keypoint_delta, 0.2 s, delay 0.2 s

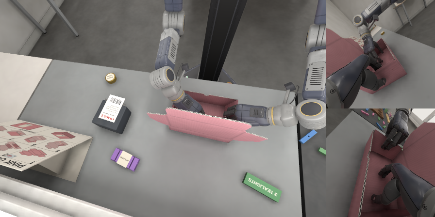R 48 665 246, 1 100 -1, 82 -1 -58, 64, tips 16 6 124, 24 85 126, 6 84 125, -10 41 64, -21 40 58. L 205 628 207, -27 96 6, 93 27 -25, 16, tips 15 -31 124, 23 -63 125, 6 -63 124, -10 -44 59, -22 -41 53. Base. Camera 682, -11 92 38, 99 11 0

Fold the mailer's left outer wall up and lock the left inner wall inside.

R499515503504500498497501504t499502500i499499499m500500500r500500500l500500500 L510504495469491512500497503t505469488i498515495m500512495r500501499l501500499 B500500500
